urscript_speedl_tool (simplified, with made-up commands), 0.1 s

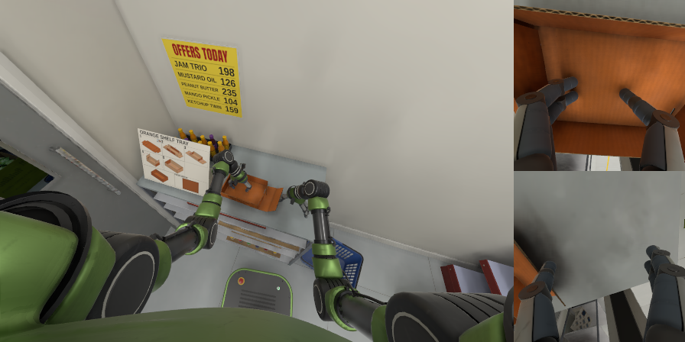R 186 814 358, 6 100 -4, 83 -7 -55, 126, tips 0 -74 146, 12 74 147, -12 74 146. L -92 844 486, -1 100 0, 93 1 -37, 60, tips 0 38 145, 12 -39 147, -12 -39 147. Base. Camera 862, 0 81 58, 100 0 0

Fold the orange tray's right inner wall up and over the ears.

right: speedl(in_tool([-0.011, -0.037, 0.002, 0.00, 0.00, 0.00]), a=5)
right: rq_move(0)
right: set_thumb([0.000, 0.000, 0.000])
right: set_index([0.000, 0.000, 0.000])
right: set_middle([0.000, 0.000, 0.000])
left: speedl(in_tool([0.000, 0.000, 0.000, 0.00, 0.00, 0.00]), a=5)
left: rq_move(129)
left: set_thumb([0.000, 0.000, 0.000])
left: set_index([0.000, 0.000, 0.000])
left: set_middle([0.000, 0.000, 0.000])
set_base([0.000, 0.000, 0.00])
